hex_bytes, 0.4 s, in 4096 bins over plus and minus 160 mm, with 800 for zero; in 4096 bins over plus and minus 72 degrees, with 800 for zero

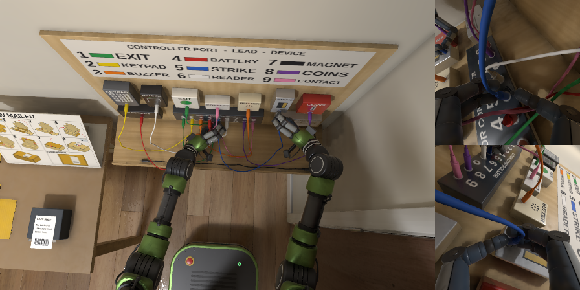R 174 1012 329, -70 4 71, -41 -84 -36, 2, tips 0 -7 125, 12 7 127, -12 18 132. L -11 1149 340, 74 2 67, -38 84 39, 22, tips 0 19 128, 12 -19 130, -12 -22 130. Base. Camera 1268, -2 98 22, 100 2 0

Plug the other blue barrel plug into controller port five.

80D8107AC800800800BA480072482E80092881F8008B57F38147F37A38008008009718008B78038007A98078007B2803804800800
